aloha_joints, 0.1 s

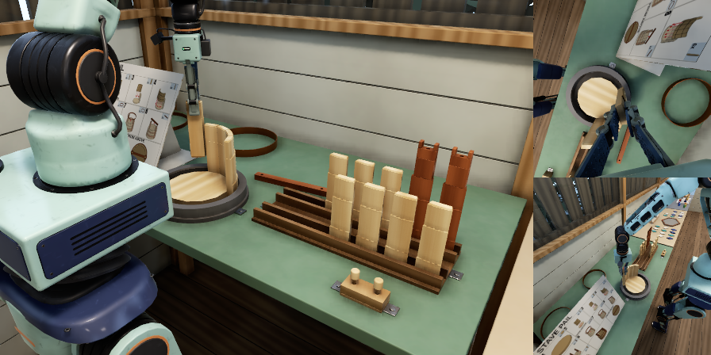R joints -15 31 16 102 -11 49 88, 469 225 212, 0 0 -100, 78 63 0, 14. Torso joints 435. Base. Camera -274 -572 545, 71 54 -45, 60 -80 -1
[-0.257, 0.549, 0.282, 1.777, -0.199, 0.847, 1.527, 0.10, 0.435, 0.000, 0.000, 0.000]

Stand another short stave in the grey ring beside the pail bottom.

[-0.248, 0.564, 0.274, 1.819, -0.209, 0.776, 1.517, 0.01, 0.435, 0.000, 0.000, 0.000]
